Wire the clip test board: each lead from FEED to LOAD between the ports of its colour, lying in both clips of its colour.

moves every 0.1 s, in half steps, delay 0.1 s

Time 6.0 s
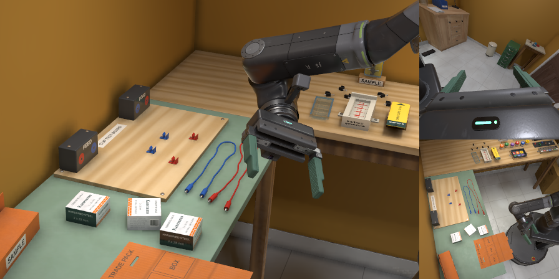C527 R540642487503534406409462483110e601566500

hold
B501498501
B505492505
B509485511
B514477516
B519469520
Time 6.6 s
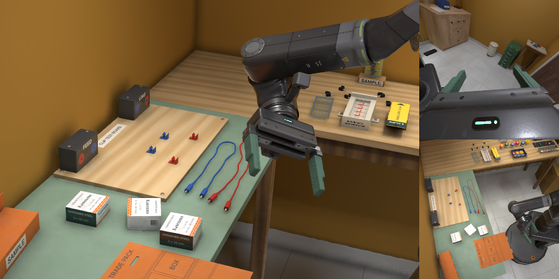C527 R541642491506535406409463481110e602566506

B524463525
B527457529
R499500502 B530452532
B533448535
B535445538
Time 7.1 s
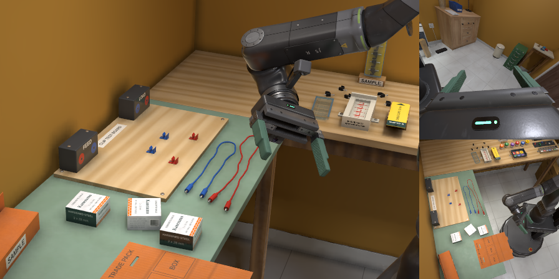C527 R547642509516535408412463471110e605566530

B537443540
B538442540
B539441540
B538441540
B537443539
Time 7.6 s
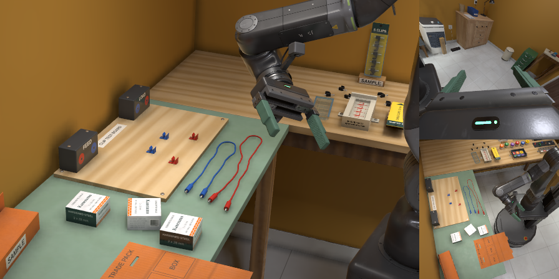C527 R550642533530534411417463458110e605566563

B535446537
B532449535
B529453532
B526459529
B523465524
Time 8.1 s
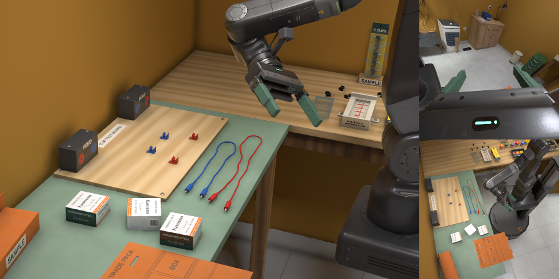C527 R551642554541534415423462448110e602566591

B518471520
B513478515
B508486510
B504494504
hold
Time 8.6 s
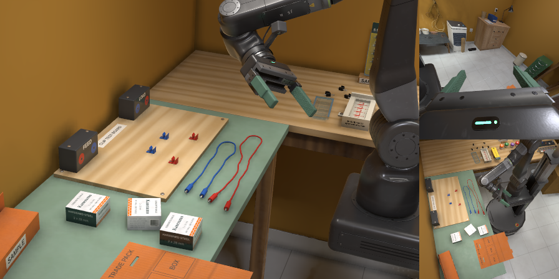C527 R551642562545534417426462444110e599566601

hold
hold
hold
R486506510501504498500
R466516520503508497500
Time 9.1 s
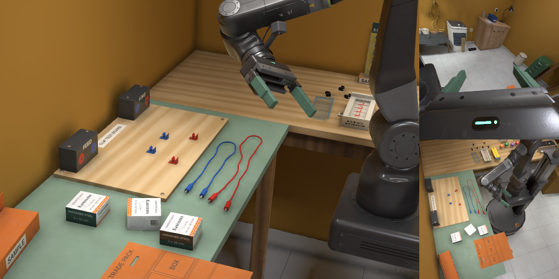C527 R550643562544534417425463445110e598566601

R443528534504514495500
R429538542506522494500
R427548550509530490500
R431552551512534489500
R435560552513538487500
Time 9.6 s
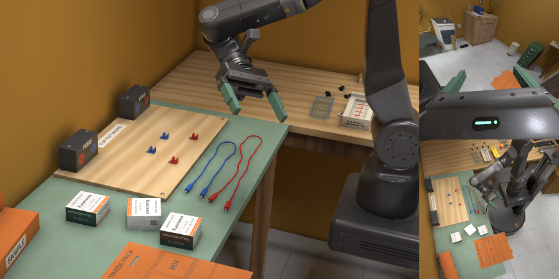C527 R532654574528537412412473460110e584570606

R441566552513538487500
R447568554513538487500
R450570555513538487460
R455572555513542487460
R457574553515546486460
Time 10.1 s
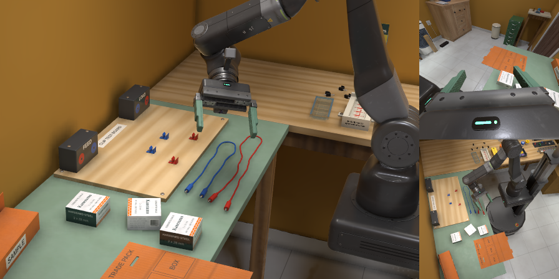C527 R517672588501545411401487493110e573575614

R463576555515544486500
R465578556513538487460
R466580558512534489460
R469580557511528491460
R471578556509524492460
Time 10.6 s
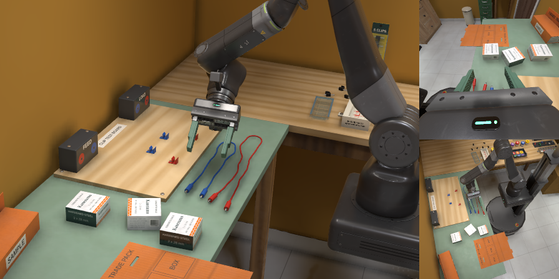C527 R507694604478556420403498525060e563581623

R474574555506520494466
R479558544504512495500
R487538527503506499500
R494518513
hold
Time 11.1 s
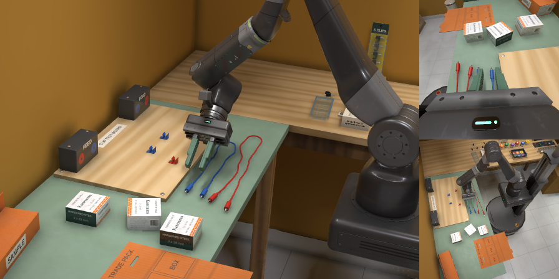C527 R502707614472559424406500535026e555589631

hold
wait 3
R503496497
hold
hold
hold
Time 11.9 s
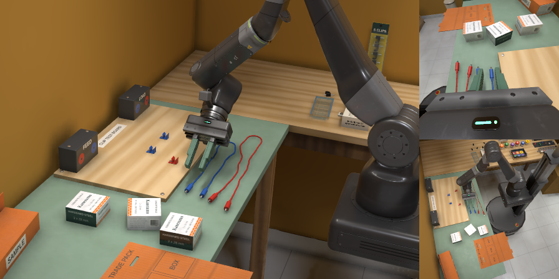C527 R502707613472559425406500535026e555589631

R499486496
R498474493
R497480495500498500500
R495498496
R494516500500498500500
